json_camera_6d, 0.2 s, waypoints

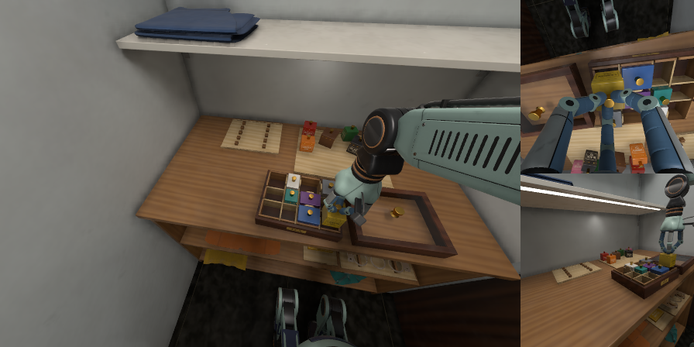R 214 92 468, 0 62 78, -64 -60 48, 8, tips 0 -10 146, 12 7 146, -10 6 145. Base. Camera 560, 0 -62 -78
{"arm": {"position": [0.214, 0.092, 0.468], "rotation": [-0.766, 0.503, -0.400, -0.643, -0.598, 0.479], "gripper": 0.008, "thumb": [0.000, -0.010, 0.146], "index": [0.012, 0.007, 0.146], "middle": [-0.010, 0.006, 0.145]}, "base": [0.000, 0.000, 0.000]}

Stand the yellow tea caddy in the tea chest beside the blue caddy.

{"arm": {"position": [0.214, 0.098, 0.476], "rotation": [-0.764, 0.510, -0.394, -0.645, -0.598, 0.476], "gripper": 0.000, "thumb": [0.000, -0.001, 0.141], "index": [0.000, -0.001, 0.139], "middle": [0.001, 0.000, 0.139]}, "base": [0.000, -0.001, 0.000]}
